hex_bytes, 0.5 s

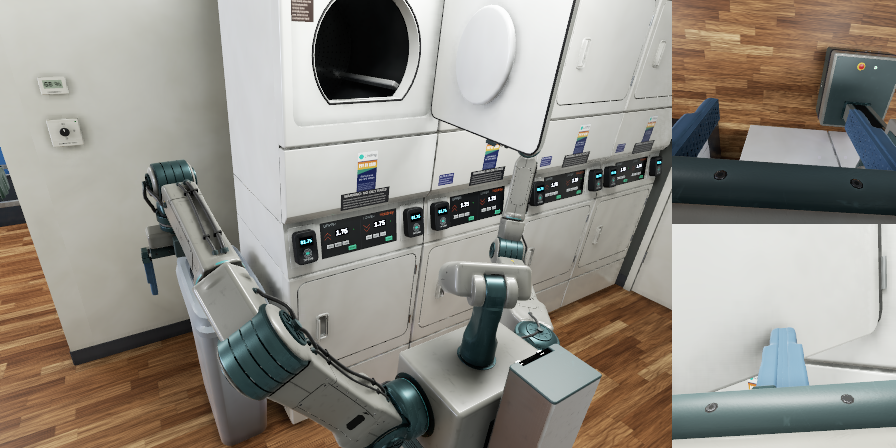R 473 253 1391, -84 -32 45, 47 1 88, 0. L -288 450 671, -1 100 0, 88 1 47, 110. Camera 1726, 1 43 90, 100 -2 0

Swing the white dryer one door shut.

6F34D7B5575F7CA7BAFF57FA7E18058008007FF000
